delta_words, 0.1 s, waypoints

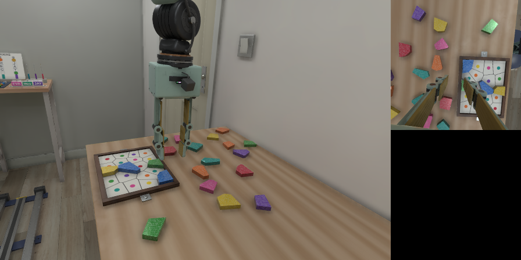R -49 284 555, 0 100 0, -92 0 -39, 52. Camera 356, 3 37 93, 100 -7 0

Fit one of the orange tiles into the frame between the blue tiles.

R right 40 down 1 near 4 cw 3
